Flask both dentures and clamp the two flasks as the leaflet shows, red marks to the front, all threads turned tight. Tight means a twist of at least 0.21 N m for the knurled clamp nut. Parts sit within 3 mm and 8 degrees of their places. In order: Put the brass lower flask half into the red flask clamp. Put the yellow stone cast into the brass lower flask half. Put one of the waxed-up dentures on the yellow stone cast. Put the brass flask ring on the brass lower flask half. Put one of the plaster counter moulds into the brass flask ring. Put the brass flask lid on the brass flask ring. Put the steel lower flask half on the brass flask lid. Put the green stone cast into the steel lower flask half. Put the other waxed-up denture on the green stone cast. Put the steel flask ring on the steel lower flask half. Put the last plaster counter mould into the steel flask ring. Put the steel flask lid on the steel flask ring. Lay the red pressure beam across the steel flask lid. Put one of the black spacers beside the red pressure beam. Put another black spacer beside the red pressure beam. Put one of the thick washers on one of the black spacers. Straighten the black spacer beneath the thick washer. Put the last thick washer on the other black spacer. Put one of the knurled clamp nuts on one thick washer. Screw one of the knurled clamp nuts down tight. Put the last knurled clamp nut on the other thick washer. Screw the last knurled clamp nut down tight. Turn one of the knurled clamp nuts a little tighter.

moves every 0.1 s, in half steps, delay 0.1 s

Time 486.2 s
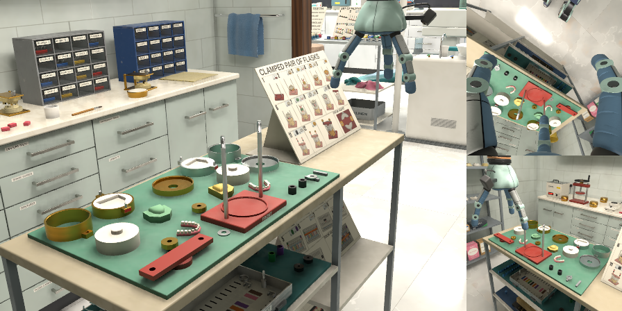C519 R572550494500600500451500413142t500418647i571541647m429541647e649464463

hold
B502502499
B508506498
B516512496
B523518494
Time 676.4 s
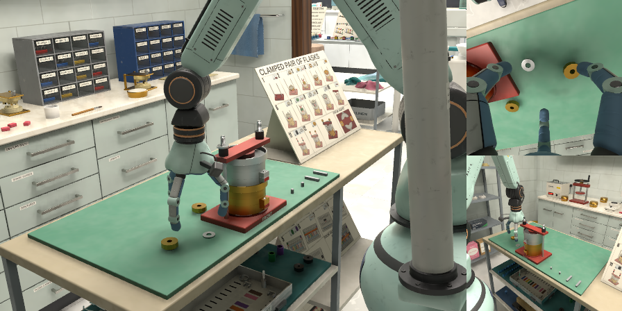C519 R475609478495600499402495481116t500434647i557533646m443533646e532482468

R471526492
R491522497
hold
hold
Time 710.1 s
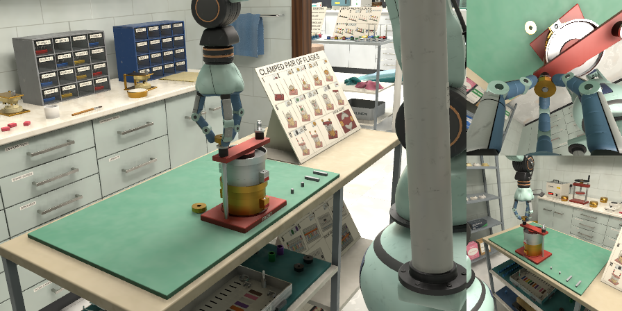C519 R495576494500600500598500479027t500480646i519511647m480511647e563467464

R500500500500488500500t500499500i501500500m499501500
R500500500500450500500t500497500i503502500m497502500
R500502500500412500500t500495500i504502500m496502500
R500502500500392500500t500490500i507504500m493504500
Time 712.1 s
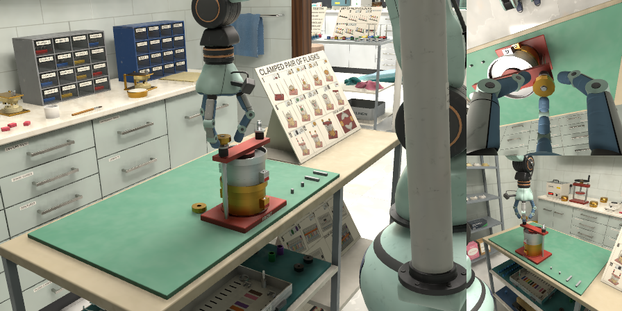C519 R495576494500600500406500466046t500469647i527516647m473515647e563467464

R500500500502388501500
R500500500502388501500
R500500500501388498500
R500500500501388498500
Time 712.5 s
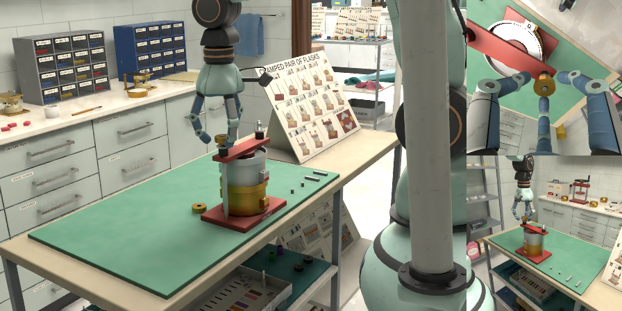C519 R495576494500600500463500407046t500469647i527516647m473515647e563468464

R500500500500388500500
R500500500500388500500
R500500500500388500500
R500500500500390500500
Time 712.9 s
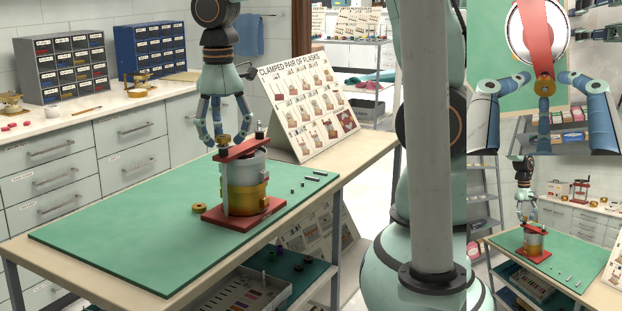C519 R495576494500600500544500410046t500469647i527516647m473515647e562468465

R500500500502396501500
R500500500502434501500
R500500500500478500500
R500500500
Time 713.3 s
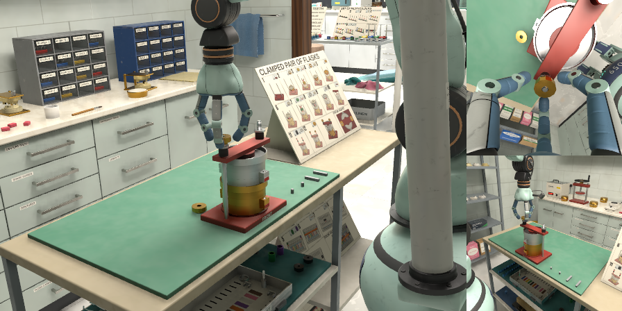C519 R495576494500600500582500443046t500469647i527516647m473515647e563467464

hold
Rt500507500i494497500m506497500
Rt500504499i498499499m503499499
Rt500507498i491495497m509495497
R500500500500504500500t500506500i495497500m505497500
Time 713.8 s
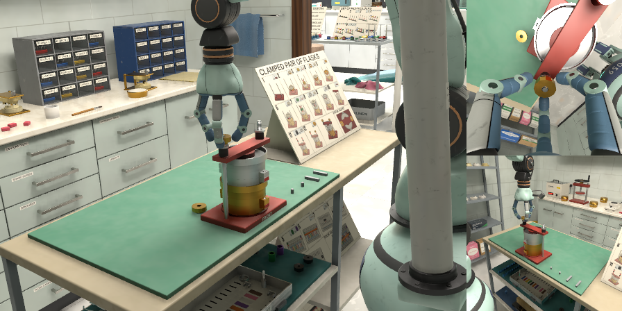C519 R495576494500600500582500442038t500473647i524514646m477513646e563467464

R500500500500514500500t500504501i497498501m503498501
R500500500500550500500t500503501i503501501m497502501
R500500500500590500500t500502499i497498499m503498499
R500500500499608502500t500508496i489494495m511493495
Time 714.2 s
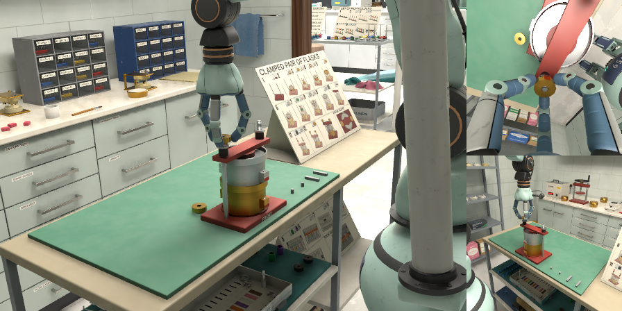C519 R495576494500600500564500423033t500478647i522512647m479513647e563467464

R500500500499612502500t500513493i482490491m518490491
R500500500500612500500t500514493i480490490m518489490
R500500500498612499500
R500500500498610499500t500513494m516489491
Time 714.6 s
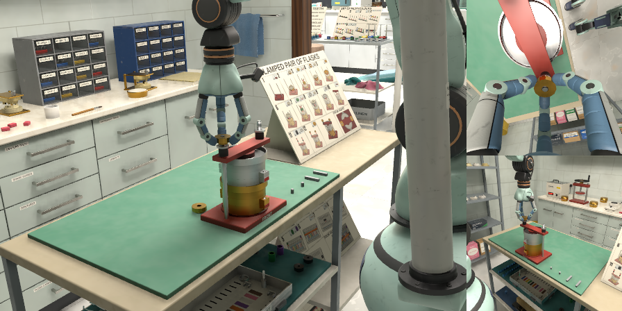C519 R495576494500600500486500401027t500479646i521510646m482511646e563467464

R500500500500610500500
R498498499500612500500
R498498499500614500500
R498500499500610500500
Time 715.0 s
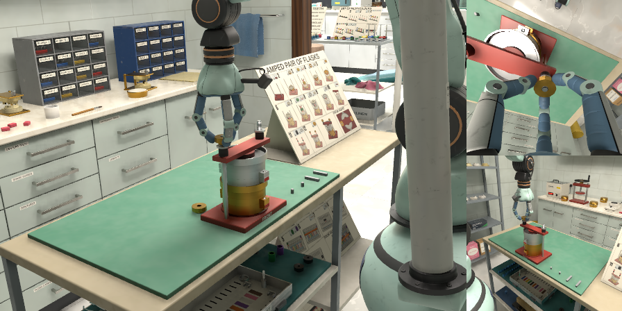C519 R495576494500600500417500444027t500479646i520510646m482510646e563468464

R498500499500610500500
R498500499499612502500
R498500499499612502500
R497498501500612500500
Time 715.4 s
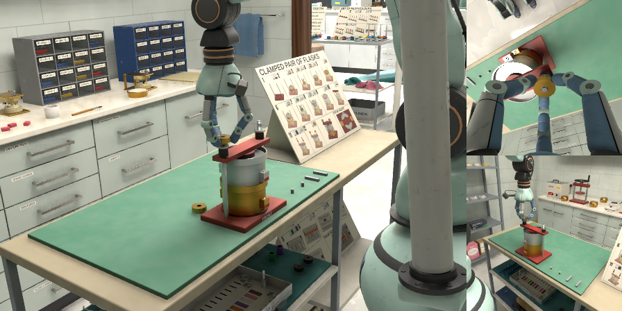C519 R495576494500600500403500524027t500479646i520510646m481510646e563467464

R497500501500612500500
R497500501499610502500
R497498501499610502500
R497500501500612500500
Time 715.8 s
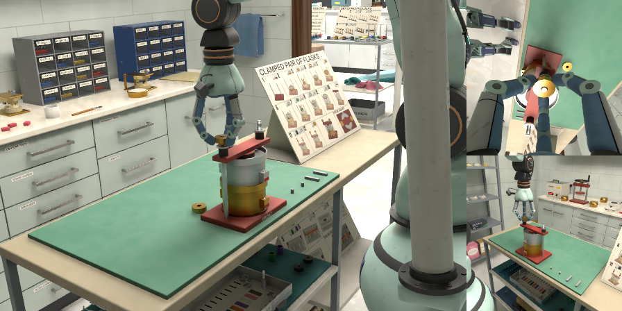C519 R495576494500600500452500588027t500478646i520510646m481510646e563468464

R497500501500612500500
R497498501500612500500
R497500501500612500500
R497500501500612500500
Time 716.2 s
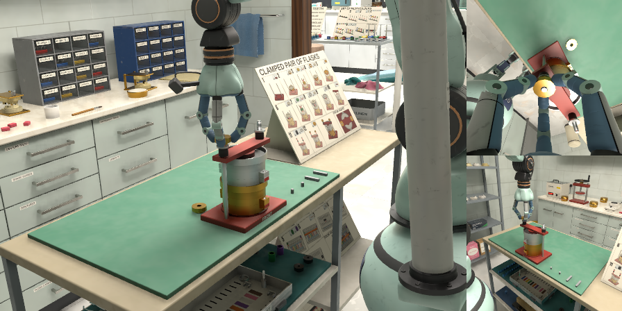C519 R495576494501600500533500594027t500479646i519510646m481510646e562468465

R497498501502612501500
R499500502502612501500
R499500502499612502500
R499498502499612502500
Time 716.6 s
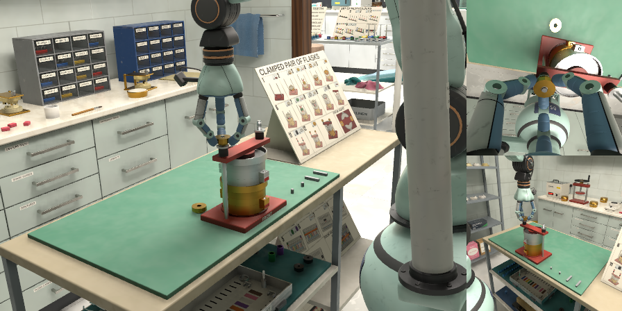C519 R495576494500600500592500539027t500479646i519510646m481510646e563468465

R499500502500604500500
R497500501500564500500
hold
hold
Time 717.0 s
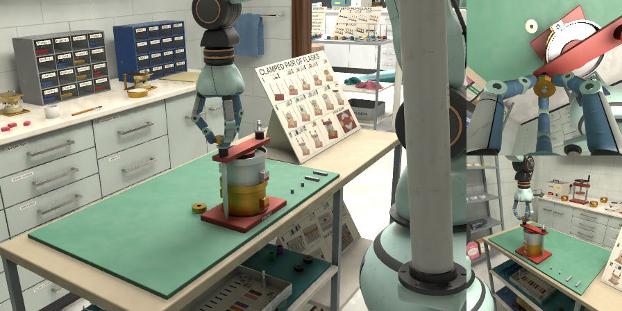C519 R495576494500600500598500480027t500479646i519511646m481510646e563468465

hold
R500498500t500507498i491495496m509495496
R500498500500488500500t500499500i499500500m501500500
R499498502501450498500t500498500i502501500m498501500
R499498502503412499500t500496500i503502500m497502500
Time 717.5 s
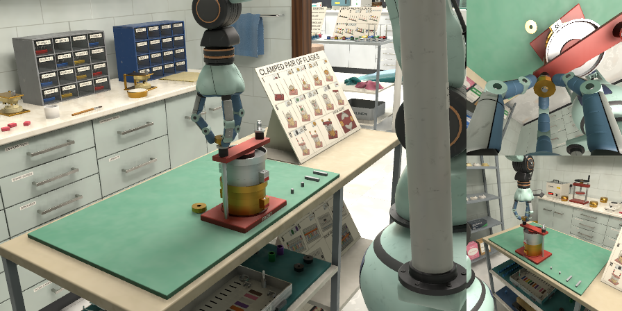C519 R495576494500600500599500487030t500478646i520512646m479511646e562468465

R500500500500392500500t500493500i506503500m495504500
R502500501500388500500t500493500m496505500
R502500501500388500500
R500500500500388500500m498501500
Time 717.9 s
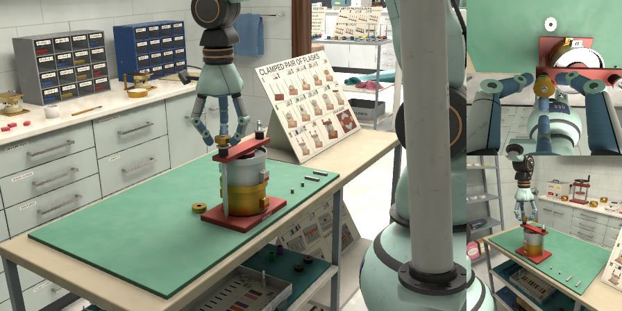C519 R495576494500600500578500562043t500471646i525515646m474515646e563467464

R500500500500388500500
R500500500500388500500
R500500500500390500500
R500500500500388500500
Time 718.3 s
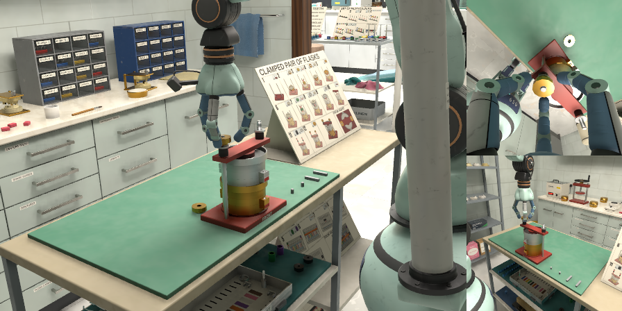C519 R495576494500600500506500600045t500470646i526515646m473515646e563467464

R500500500500390500500
R500500500500388500500
R500500500500388500500
R500500500501390498500
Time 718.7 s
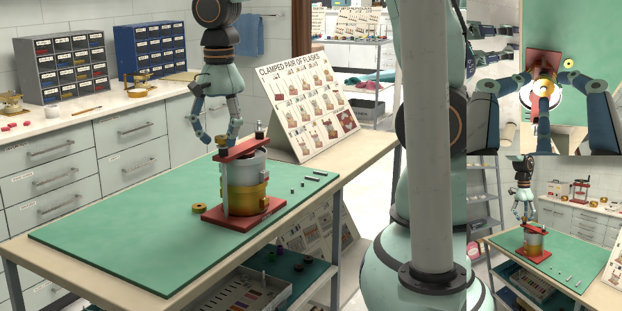C519 R495576494500600500430500572045t500470646i526515646m473515646e563467464

R500500500501388498500
R500500500500388500500
R500500500500390500500
R500500500500388500500
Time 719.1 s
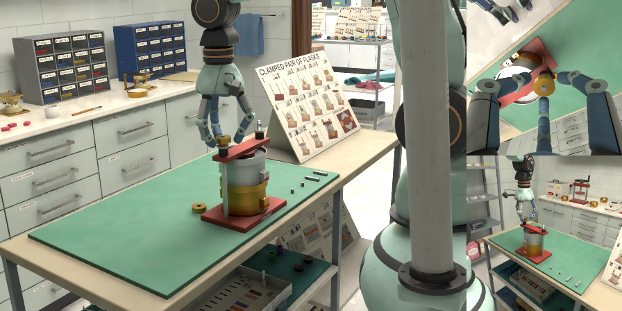C519 R495576494500600500400500496045t500470646i526515646m473515646e563467464

R500500500500388500500
R500500500500388500500
R500500500502390501500
R500500500502388501500
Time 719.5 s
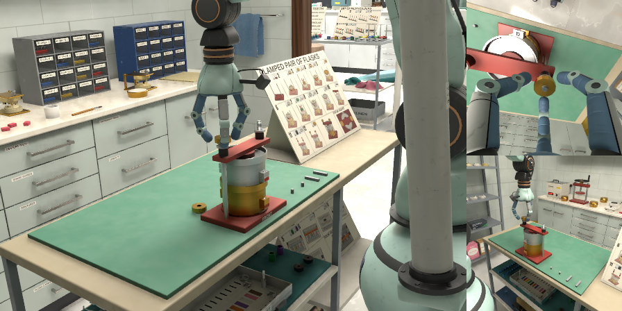C519 R495576494500600500436500423045t500470646i526515646m473515646e563467464

R500500500500390500500
R500500500500388500500
R500500500500388500500
R500500500500390500500
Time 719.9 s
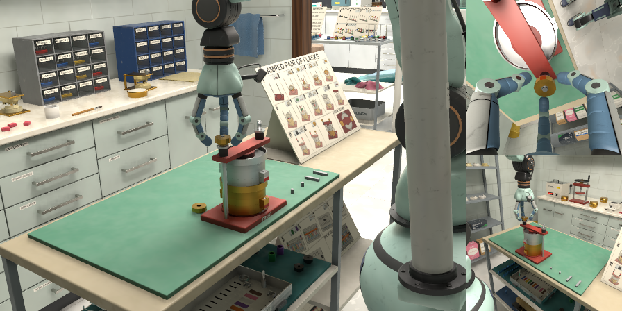C519 R495576494500600500514500401045t500470646i526515646m473515646e563467464

R500500500502388501500
R500500500502396501500
R500500500500434500500
R500500500
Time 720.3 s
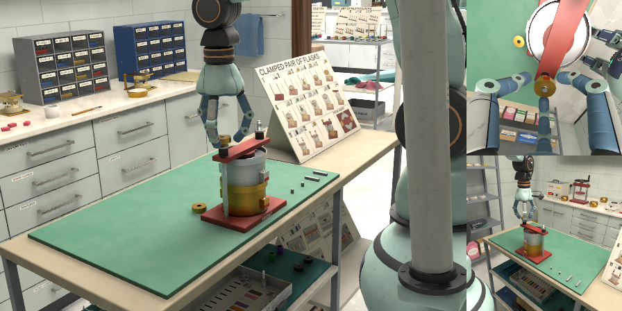C519 R495576494500600500579500439045t500470646i526515646m473515646e563467464

hold
hold
Rt500510500i490494500m510495500
hold
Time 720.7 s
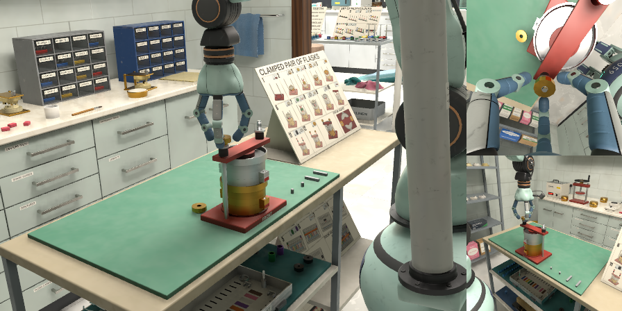C519 R495576494500600500581500442042t500471646i525514647m474514647e563467464

R500500500500504500500t500510500m510495500
R500500500500514500500t500502499i495497498m504498498
R500500500500552500500t500506497i489494494m511494494
R500500500500590500500t500512493i482490489m517489489
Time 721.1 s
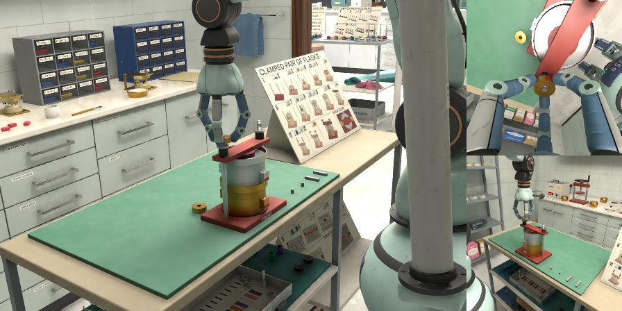C519 R495576494500600500570500428029t500478646i520510647m480512647e563467464

R500500500500606500500t500513494i481491490m517489490
R498500499500612500500
R497498501500612500500i482492491
R497498501500612500500
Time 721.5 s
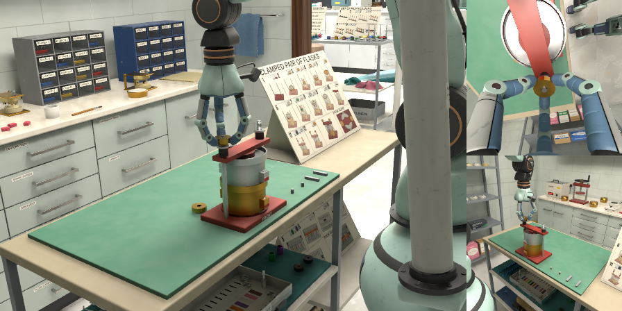C519 R495576494500600500496500400027t500479645i519510646m481512646e563467464

R497498501500612500500
R499498502500612500500
R499498502499612502500i481493491m515489492
R497498501499610502500
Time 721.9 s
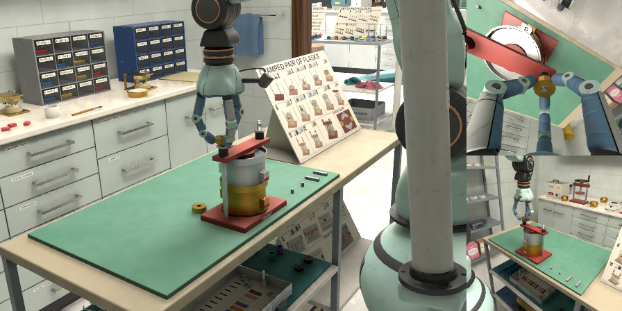C519 R495576494500600500423500437027t500479645i520510646m482512646e563467464

R497498501500610500500
R497498501500612500500
R499498502499612502500
R499498502499612502500
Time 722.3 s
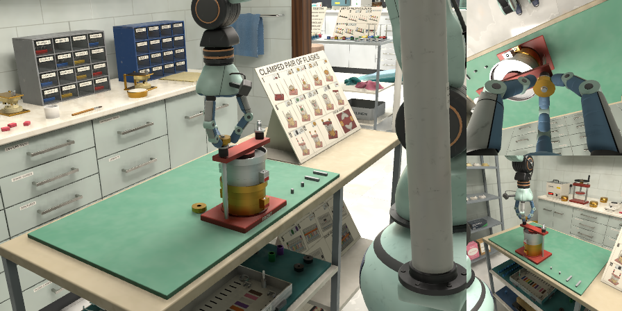C519 R495576494500600500401500514027t500478645i519510646m481511646e563467464

R499498502500612500500
R499498502500610500500
R499498502500612500500
R499498502499612502500
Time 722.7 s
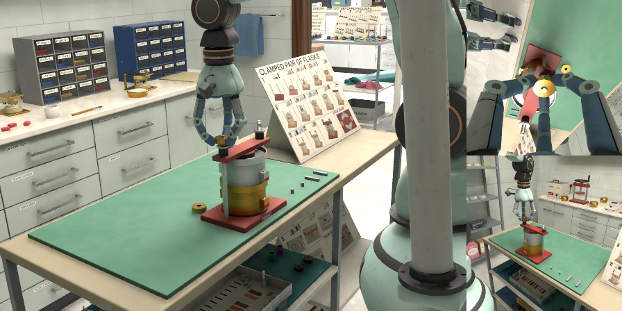C519 R495576494500600500444500583027t500478645i519510646m481511646e562468464

R499498502499614502500
R499498502500610500500
R499498502500612500500
R499498502500612500500
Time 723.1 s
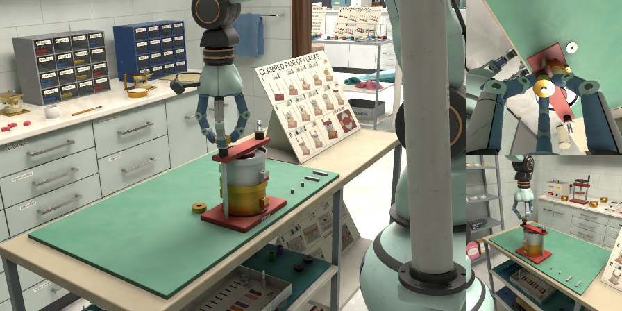C519 R495576494500600500524500597027t500478645i518510646m480510646e562468465

R500498500500612500500
R500498500500612500500
R500498500500612500500
R500498500500612500500
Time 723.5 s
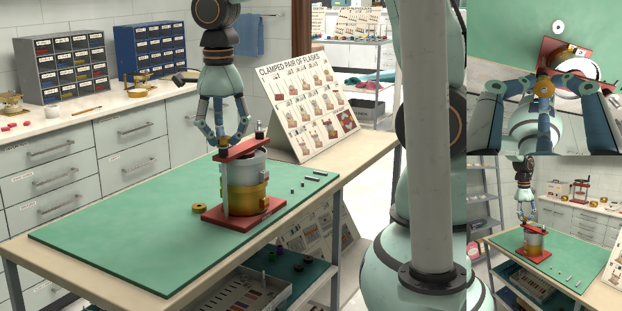C519 R495577494500600500588500547027t500479645i518510646m480511646e562468465

R500498500500612500500
R500498500500604500500
R500498500500566500500
R500498500500524500500
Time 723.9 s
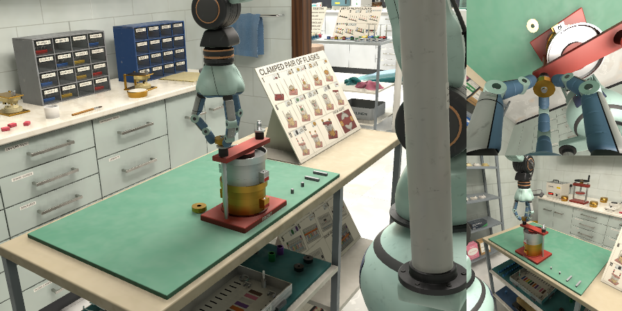C519 R495577494500600500598500480027t500479645i518510646m480511646e562468465

hold
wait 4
R498496499
hold
hold
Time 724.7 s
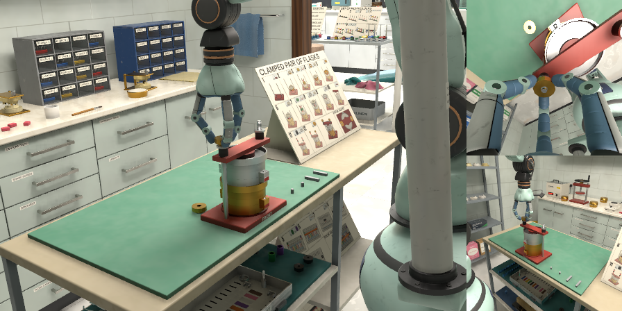C519 R495577494500600500598500478027t500479645i518511646m480511646e562468465

R500498500502498501500t500509496i486494493m513491493
R500498500502488501500t500503499i495498498m504497498
R500498500500452500500t500499500i501500500m499501500
R500498500500412500500t500497500i503501500m498502500
R500498500500392500500t500495500i505502500m497503500
